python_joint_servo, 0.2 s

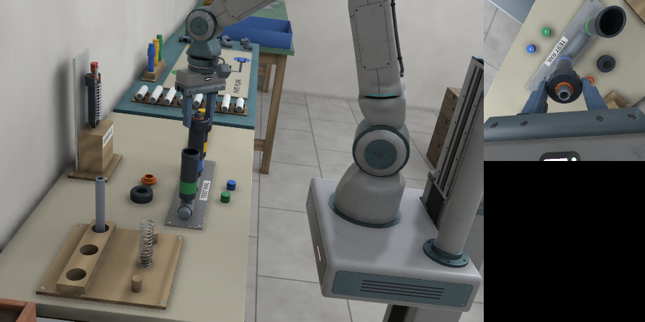R joints 14 12 -2 115 1 54 -148, 461 -118 1014, -1 1 -100, 76 65 0, 52. Torso joints 505. Camera 390 1003 1469, -3 -90 -44, -99 -2 12
arm.servo_j([0.252, 0.217, -0.043, 2.000, 0.019, 0.935, -2.590])
arm.gripper.move(0.052)
torso.move(0.505)

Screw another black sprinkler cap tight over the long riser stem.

arm.servo_j([0.231, 0.216, -0.068, 2.001, 0.028, 0.933, -2.415])
arm.gripper.move(0.047)
